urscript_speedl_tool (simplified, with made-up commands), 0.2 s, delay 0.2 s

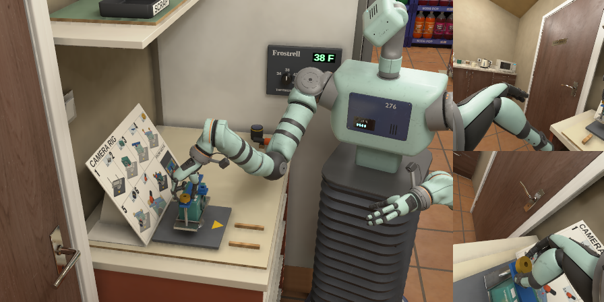R -123 788 1186, 0 100 0, -94 0 -33, 20, tips 12 17 105, 13 61 105, 5 38 59. L 368 769 1078, -87 45 19, 33 25 91, 81, tips 13 10 103, 18 -89 104, 3 -89 105. Base. Camera 952, 0 48 88, 100 1 0

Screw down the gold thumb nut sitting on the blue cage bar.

right: speedl(in_tool([0.000, 0.000, 0.000, 0.00, 0.00, 0.00]), a=5)
right: rq_move(232)
right: set_thumb([-0.004, 0.022, -0.002])
right: set_index([0.004, -0.021, -0.002])
right: set_middle([0.000, 0.000, 0.000])
left: speedl(in_tool([0.000, 0.000, 0.000, 0.00, 0.00, 0.00]), a=5)
left: rq_move(0)
left: set_thumb([0.000, 0.000, 0.000])
left: set_index([0.000, 0.000, 0.000])
left: set_middle([0.000, 0.000, 0.000])
set_base([0.000, 0.000, 0.00])
